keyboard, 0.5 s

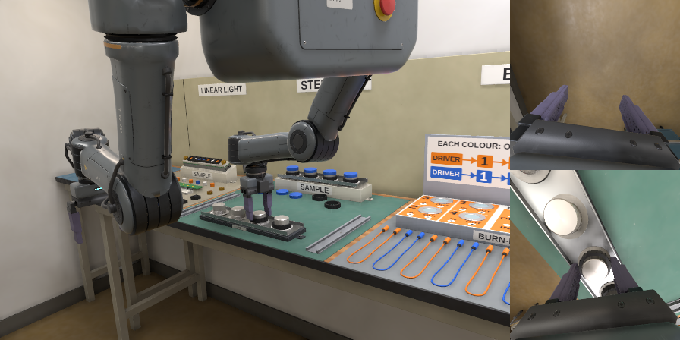R -13 402 1207, 1 100 0, 86 0 52, 57. L -384 318 894, 0 100 0, -78 0 -63, 94. Base. Camera 450, -1 21 98, 100 6 0

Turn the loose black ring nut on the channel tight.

R> q6 z15
